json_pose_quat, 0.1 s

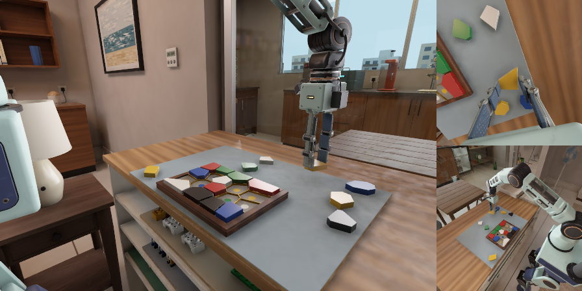R 646 -80 75, 1 0 -100, 99 -10 1, 48. Base. Camera 105 -328 271, 62 73 -29, 76 -66 -2
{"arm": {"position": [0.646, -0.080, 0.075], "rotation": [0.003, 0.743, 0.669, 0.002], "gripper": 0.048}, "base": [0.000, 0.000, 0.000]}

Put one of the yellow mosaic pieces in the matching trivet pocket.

{"arm": {"position": [0.606, -0.048, 0.079], "rotation": [0.001, 0.636, 0.771, 0.000], "gripper": 0.039}}
